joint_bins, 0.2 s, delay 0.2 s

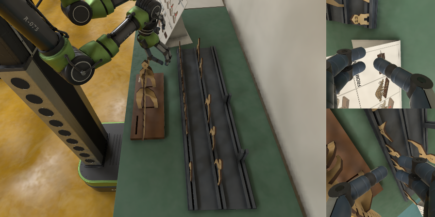R joints -48 7 95 10 -112 72, 398 59 192, 41 -25 -88, 84 -26 47, 13, tips 0 1 140, 12 32 147, -12 29 147. L joints 38 -11 106 -6 -102 -38, 375 410 137, 50 1 -87, -87 -1 -50, 11, tips 0 -1 140, 12 -29 147, -12 -29 147. Torso joints 817. Base. Camera 451 -653 810, -6 59 -80, 100 0 -7

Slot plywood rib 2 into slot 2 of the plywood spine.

141 124 124 109 130 69 26 128 128 128 128 128 128 128 128 128 128 128 128 128 128 128 23 128 128 128 128 128 128 128 128 128 128 128 128 128
